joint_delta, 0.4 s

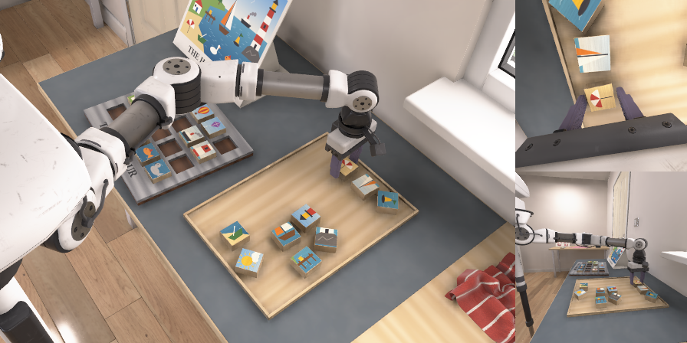R joints -25 85 91 74 95 88 44, 843 -125 30, 0 0 -100, -100 4 0, 55. Torso joints 586. Base. Camera 100 -552 982, 47 44 -76, 71 -71 3

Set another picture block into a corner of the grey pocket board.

R500500500500500500500479
